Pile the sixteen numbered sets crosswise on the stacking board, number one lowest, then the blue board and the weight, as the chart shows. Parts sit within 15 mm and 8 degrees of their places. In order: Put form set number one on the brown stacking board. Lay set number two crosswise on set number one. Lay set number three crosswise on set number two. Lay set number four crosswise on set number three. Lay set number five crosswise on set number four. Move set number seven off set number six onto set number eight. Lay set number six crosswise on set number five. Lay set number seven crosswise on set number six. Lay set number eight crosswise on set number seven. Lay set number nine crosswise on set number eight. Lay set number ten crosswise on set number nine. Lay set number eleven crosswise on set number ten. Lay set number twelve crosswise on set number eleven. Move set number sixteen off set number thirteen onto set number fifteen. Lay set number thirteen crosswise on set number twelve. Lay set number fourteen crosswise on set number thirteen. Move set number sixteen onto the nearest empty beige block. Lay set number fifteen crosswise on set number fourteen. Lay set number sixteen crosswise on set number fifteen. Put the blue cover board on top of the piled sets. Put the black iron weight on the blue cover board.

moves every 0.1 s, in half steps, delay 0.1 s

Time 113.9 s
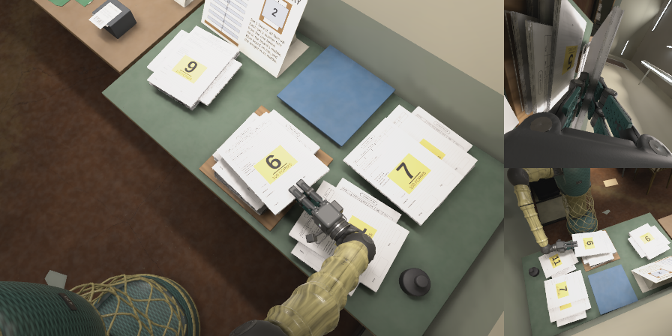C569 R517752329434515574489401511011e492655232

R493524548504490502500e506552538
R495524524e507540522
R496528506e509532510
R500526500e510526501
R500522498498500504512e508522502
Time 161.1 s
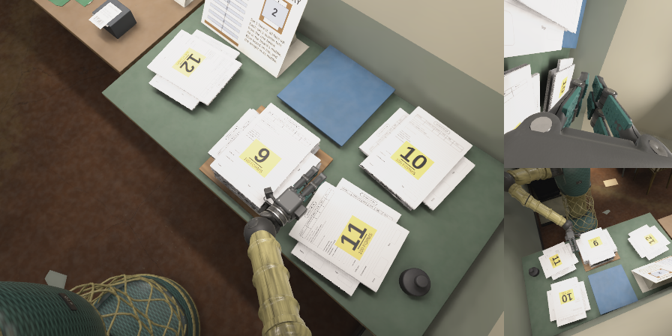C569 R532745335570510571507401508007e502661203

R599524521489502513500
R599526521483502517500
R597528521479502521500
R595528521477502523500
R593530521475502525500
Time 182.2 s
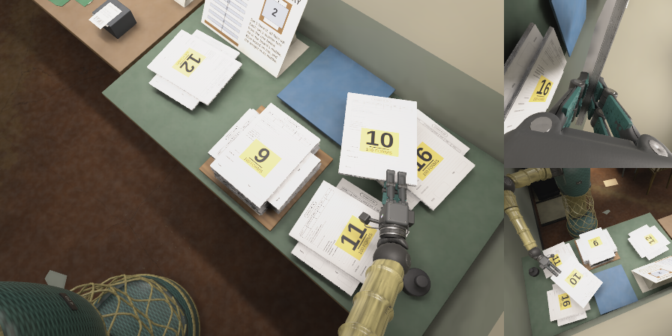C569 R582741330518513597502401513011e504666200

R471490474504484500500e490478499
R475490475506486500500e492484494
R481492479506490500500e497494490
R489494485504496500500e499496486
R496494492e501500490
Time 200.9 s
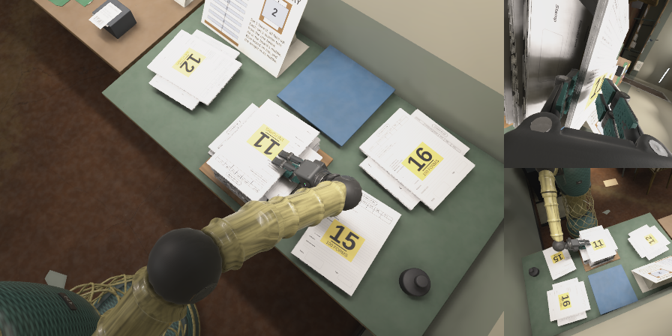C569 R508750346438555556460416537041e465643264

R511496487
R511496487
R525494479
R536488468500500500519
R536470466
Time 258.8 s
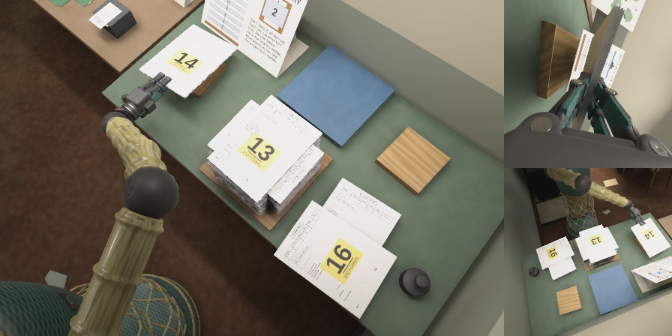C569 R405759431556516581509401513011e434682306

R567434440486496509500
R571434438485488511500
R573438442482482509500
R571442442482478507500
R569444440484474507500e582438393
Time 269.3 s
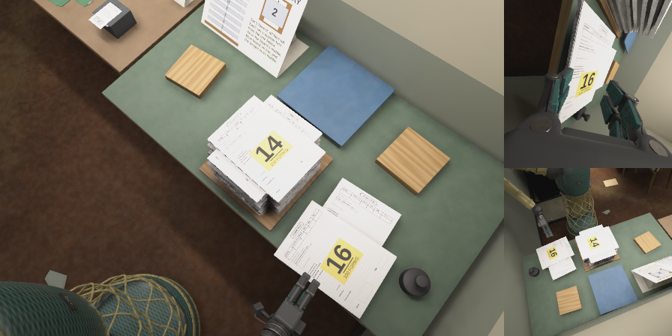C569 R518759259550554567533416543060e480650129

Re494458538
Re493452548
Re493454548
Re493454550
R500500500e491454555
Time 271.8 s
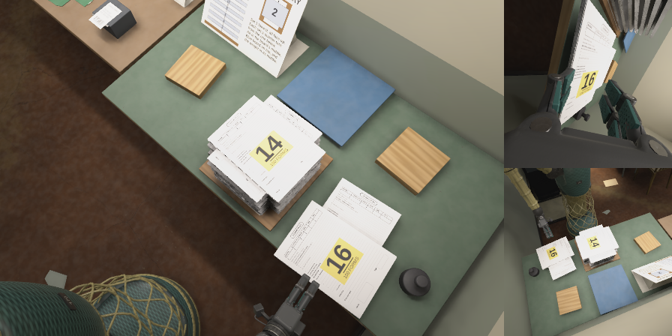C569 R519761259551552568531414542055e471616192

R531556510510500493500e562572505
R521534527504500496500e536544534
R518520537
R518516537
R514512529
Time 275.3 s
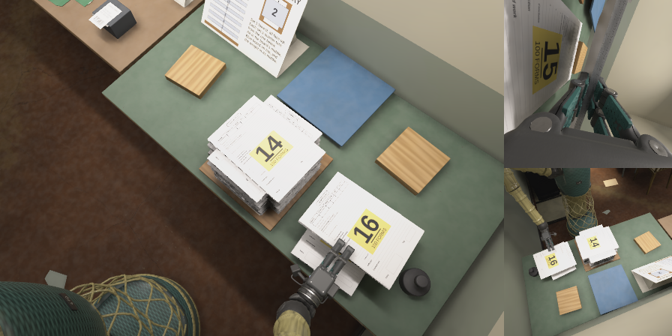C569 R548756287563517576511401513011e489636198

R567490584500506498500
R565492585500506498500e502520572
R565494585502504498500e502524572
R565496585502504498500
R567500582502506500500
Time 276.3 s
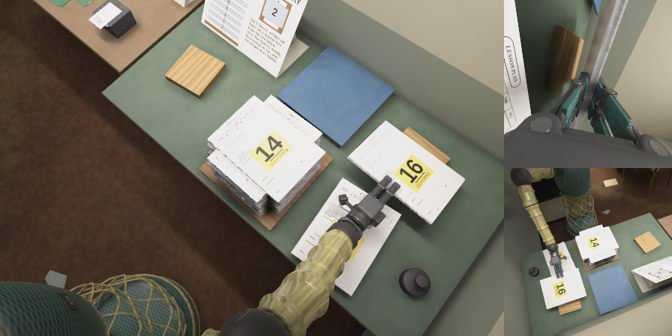C569 R584758331569522569516402516011e491653234

R545518556
R532516544
R522518529e502542530
R509524512e499530522
R498526502e503524512
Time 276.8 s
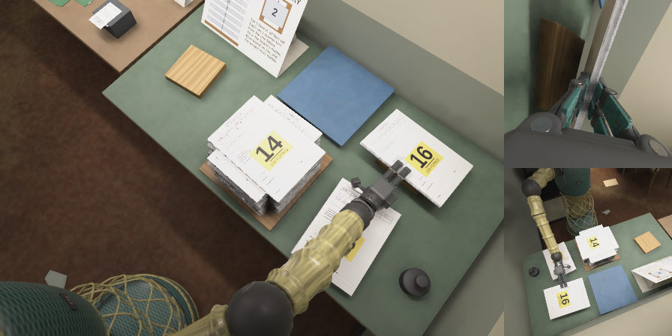C569 R596765345570523568517403515011e492668245

R496522498e502518506
R498518498494500504512e500506502
R498510500485500515500
R498504500481500519520
R498506500479500521500
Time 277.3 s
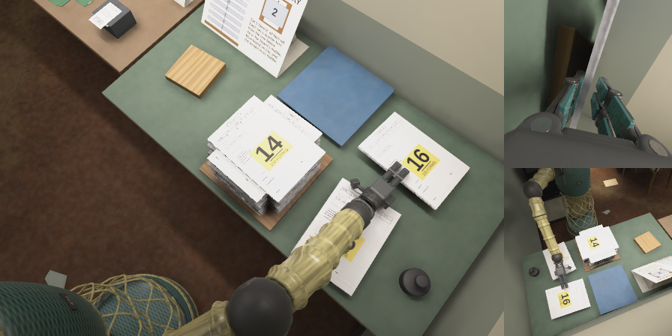C569 R596771345569530566522405521023e492670247

R500508502477500523509
R502508502479500521500
R498504498485502515500
R492500492492502508500
R487496491498500502500
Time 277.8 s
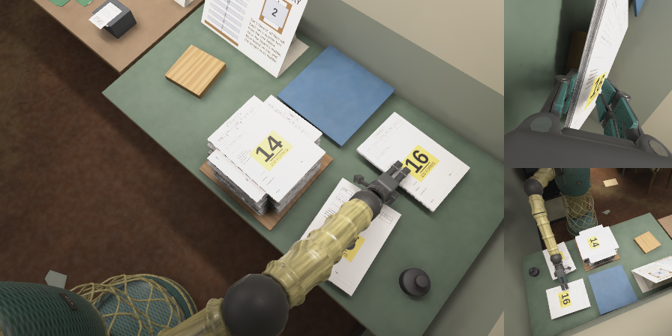C569 R596774345561553558538415537043e491668248

R485498487
R485498487
R485498489
R479494483
R468492472
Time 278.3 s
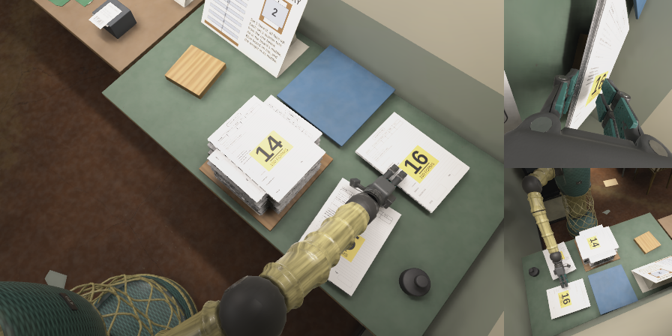C569 R593773342561554558539416538043e490664247

R462480464500500500518
R464464466
R475464475
R487482489
hold
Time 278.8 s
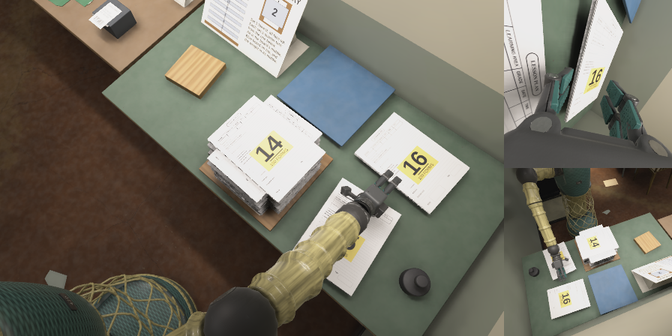C569 R584767334561554558539416537060e486652242

hold
hold
hold
hold
hold
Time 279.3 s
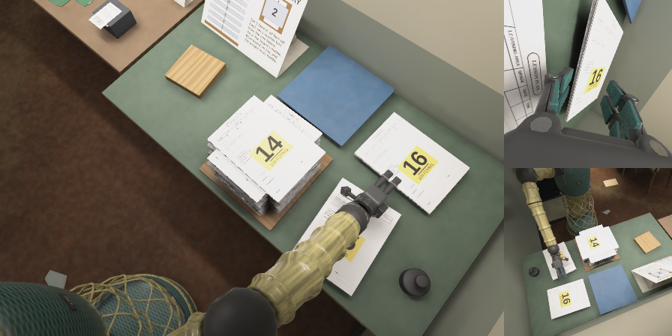C569 R584767334561554558539416538060e486651242

R477488475502498500500
R451478449502498498500e486448463
R436470431504496496500e482438455
R432476428504496496500
R432484426504496496500
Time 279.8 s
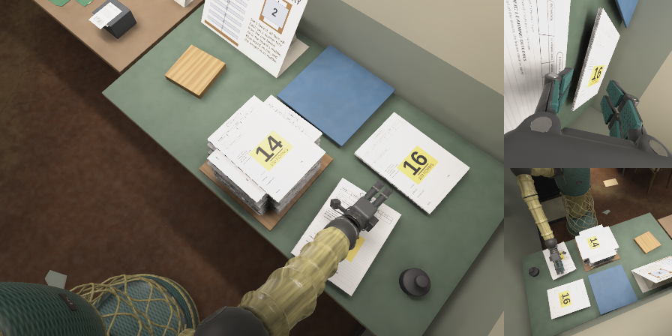C569 R575763325561552560537415537060e483642235

R432488422504494496500
R432490422504494496500e496462428
R430490422506494496500e494468432
R430496422506494496500
R430498422506494496500
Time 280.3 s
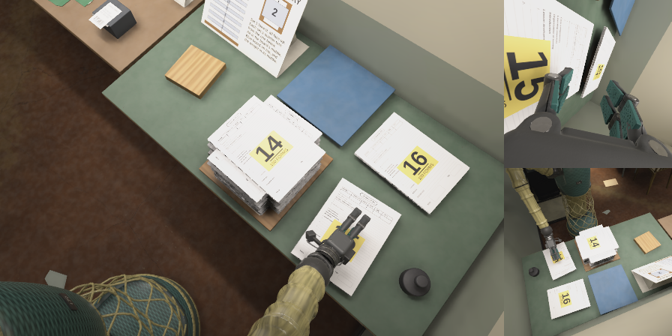C569 R554759302560546566531411534060e481630217

R432502422506494496500e502486428
R432504422506494496500e504490432
R430506424506494494500e506496430
R430508424506494494500e508502431
R432514424506494496500e508508435
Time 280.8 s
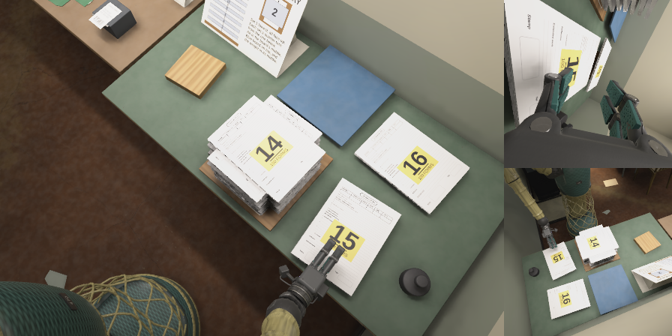C569 R535760280559539571525408531060e481626198

R436516429506494496500e511512439
R445520439504494498500e513518451
R455520452504496498500
R466520464
R473520473
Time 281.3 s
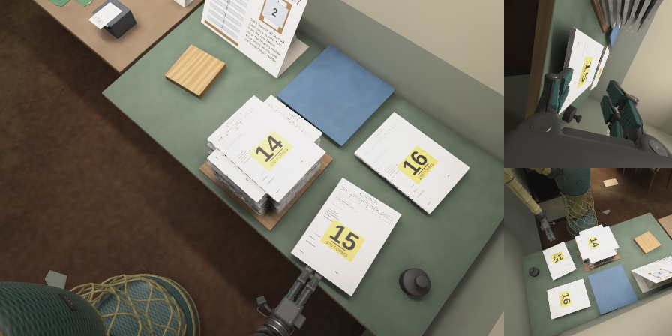C569 R521764265557535575521406528060e484629184

R485512485
hold
hold
R498498502
hold
hold
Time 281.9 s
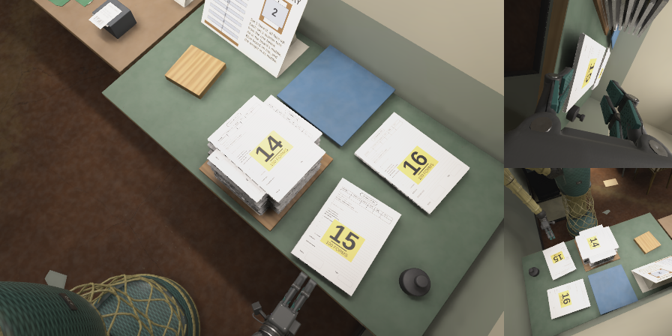C569 R518766261557534575521406527060e485631182

hold
hold
R498498500
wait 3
R524526507500498500477
R547552511500498500471
R551556519500498500500e537554520
R542540530e528540529
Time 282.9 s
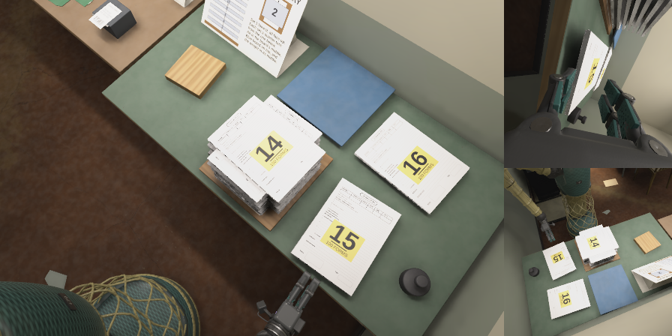C569 R523772263556535575520406528042e489637182

R532524538e520530533
R528518543e516524533
R526516541e512522531
R524514533e509516526
R513506517e505508516
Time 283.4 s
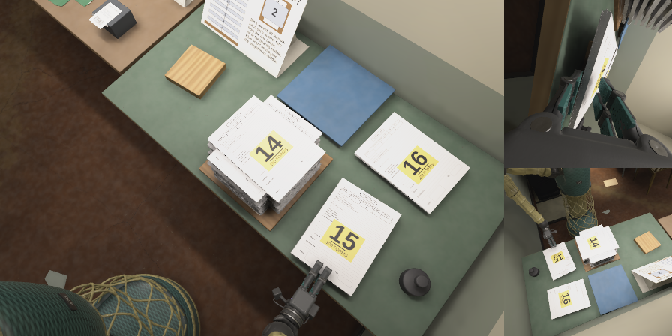C569 R532779271556534576520406528031e495646191

hold
hold
R498498500500500500469
hold
hold
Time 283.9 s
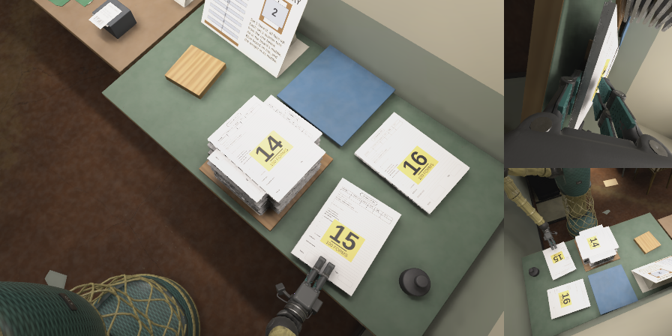C569 R534781274556534576520406528031e496647193

hold
R498500502498500500500
R498490500500500498500
R498476500504500496500
R498462498506500496500
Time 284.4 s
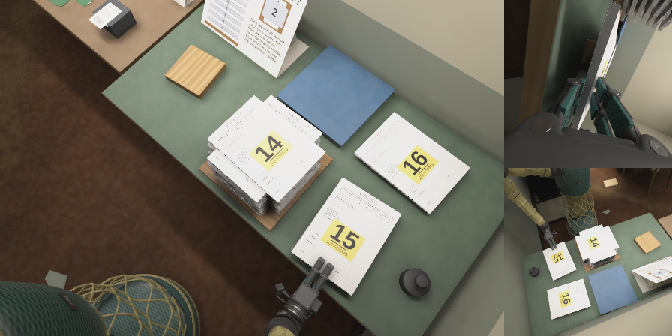C569 R534779275557531577518405525019e496648191

R496452496508500494500
R494440494510500493500
R494432494512500493500
R494438492510500493500e480472471
R494448494508500494500e483476481
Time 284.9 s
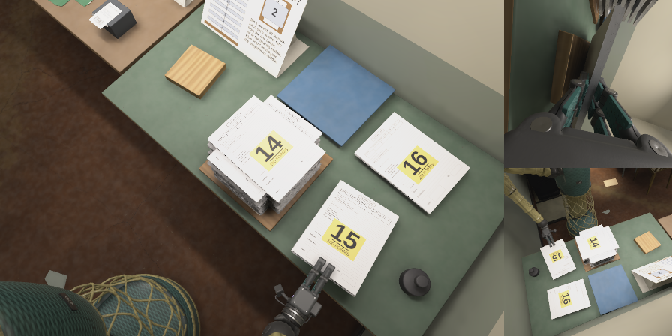C569 R533766273558519579511402515011e494644182

R496470500
R498486500
R500496500
R500496500506500494500
hold
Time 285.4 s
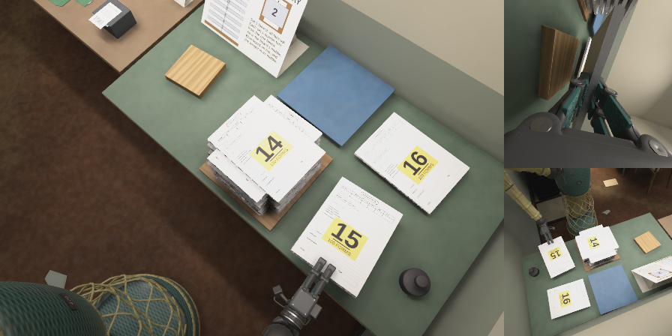C569 R533759273558517580510401513011e490639180

R498498500506500496500
hold
hold
R488460509
R477422519
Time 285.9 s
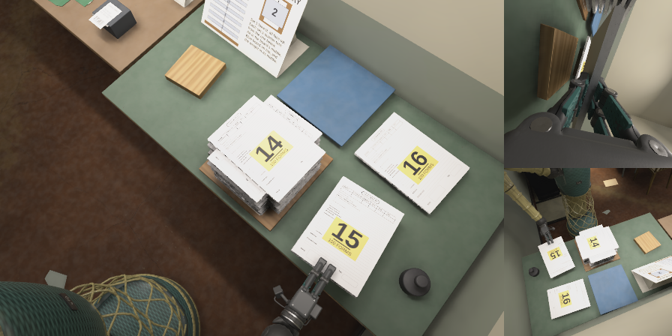C569 R533759273559515580509401512011e491640180

R465400526506502496500e446424499
R462402530e444428503
R460408538e444434505
R458412542506500496500e444438509
R452420547506502496500e445442519
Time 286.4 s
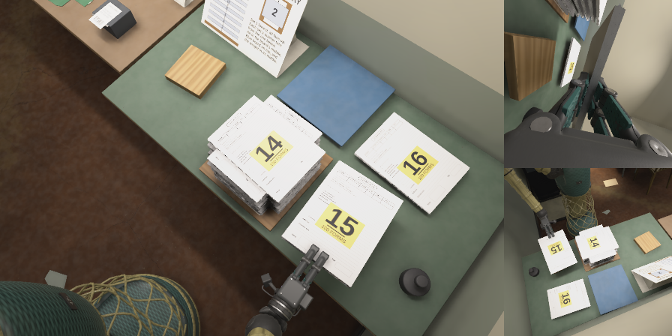C569 R526739279560515579509401512011e476621181

R443428555506502496500e447448529
R437444564e454458545
R434458570504500496500e459468560
R432476576504502496500e468476576
R428490578e475488590
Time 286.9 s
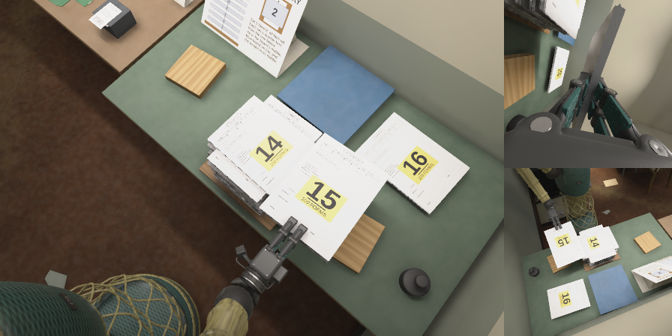C569 R512721293562514577509401511011e459606194

R428506578506498498500
R432514574504500498500
R434520574e476508603
R430524576504498496500
R430526574
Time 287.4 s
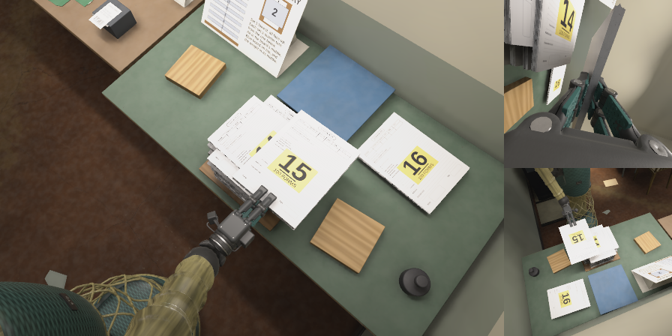C569 R492722315565514574510401511011e451605221

R436528570504500498500e473522596
R441526563e469520586
R443522557e476520573
R454514547e483518557
R468512534504500498500e484514545
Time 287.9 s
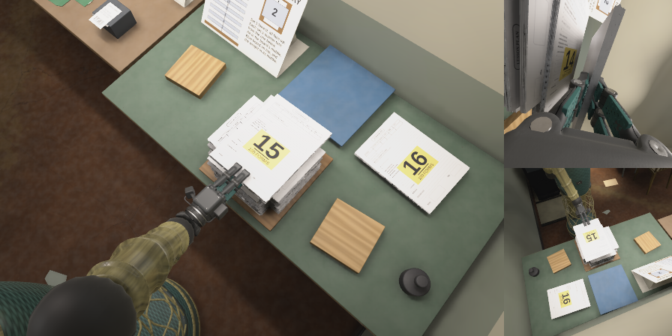C569 R475730334566514574509401510011e443611245

R483520517e496516536
R492526506e512524529
R500526500e515524525
R500524498498502500512e507516518
R498512498492502504500
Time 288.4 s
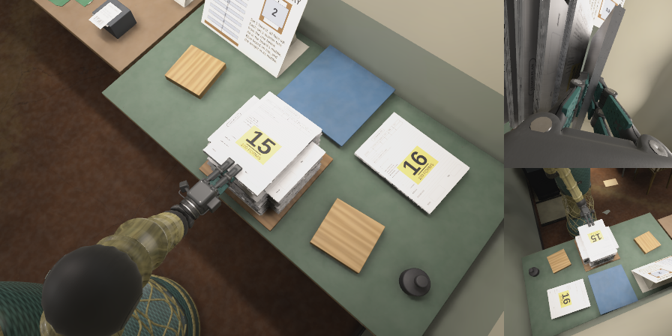C569 R470737339566514574510401510011e443616254

R496506498488500509500
R500504498487500511500
R500504500487500513515
R500504500485500515500
R500502502485500513500
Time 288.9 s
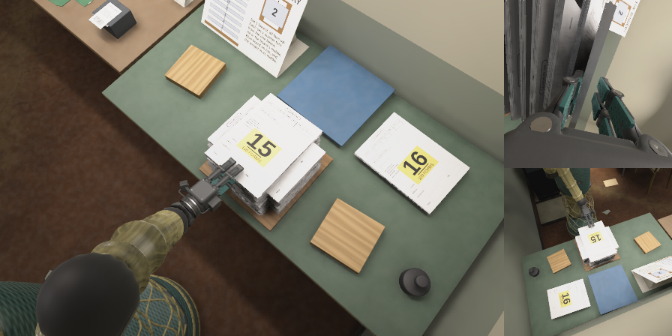C569 R470739339565525572517403519027e443613250

R500500502485500513500
R502502504483500515508
R504506504479500517500
R502510502479500519500
R494506496487500515500e475482491
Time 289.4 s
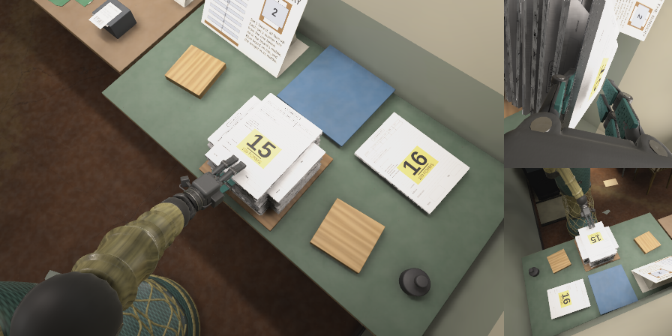C569 R471741339560547565531412535047e440608244

R487500489
R483498483498500500500
R483500481
R485498483
R485496481
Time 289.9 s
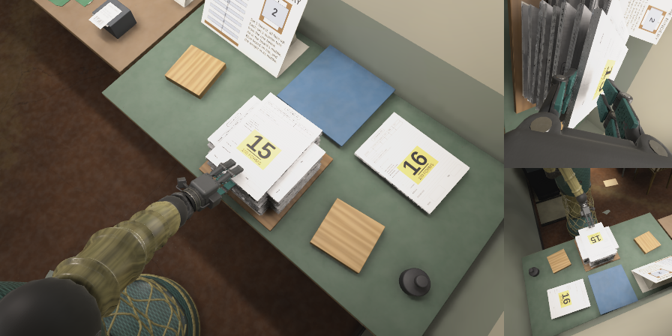C569 R468742337557554562536416540047e435605243

R475494473
R466488464500500500513
R466466462
R470446468
R481460481
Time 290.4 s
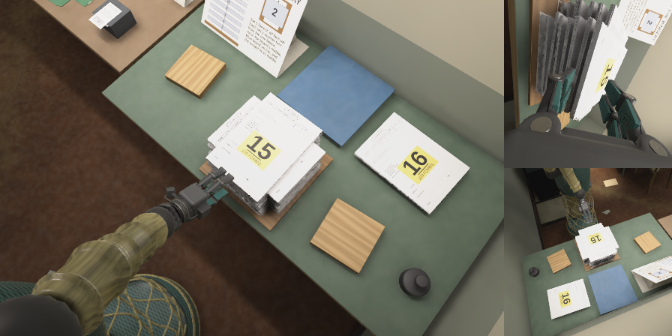C569 R461738329557554562536416540060e431600236

R494486494
hold
hold
hold
hold
